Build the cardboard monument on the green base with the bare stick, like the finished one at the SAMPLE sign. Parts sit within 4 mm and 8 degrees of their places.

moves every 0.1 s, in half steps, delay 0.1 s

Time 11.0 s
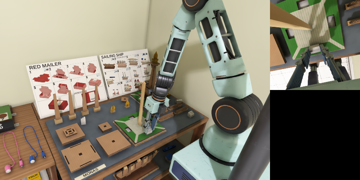C528 R529647434489599504580507559035e550493405

R503502497499500496500
R500504498498500492500
R498506500497500488500
R496508501497500486500
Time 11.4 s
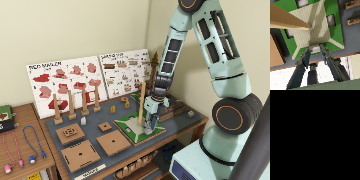C528 R529647434494600502580503559035e543495403

R496510501497500488500
R498510500499500494500
R498508500
hold
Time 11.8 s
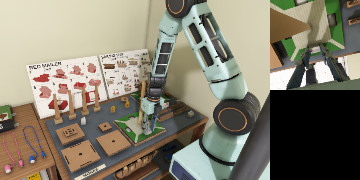C528 R528649434500600501581500559035e537497401

hold
R500502500500500500517
hold
hold
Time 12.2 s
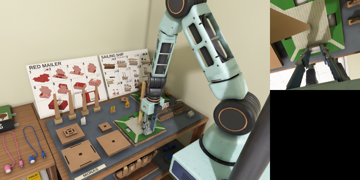C528 R528650434500600501581500559045e537498401

hold
hold
hold
R500486500
R502470500
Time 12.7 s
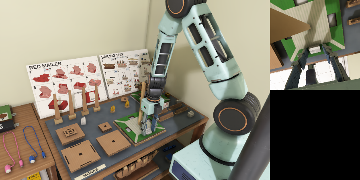C528 R528649434500600501581500559052e537497400

R509454504e511474462
R522446515e522472464
R546458534
R573476552
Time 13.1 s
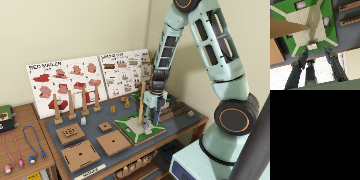C528 R534638438500600501581500559052e542491394

R593498565
R603514571
R606522574500498498500
R604518575
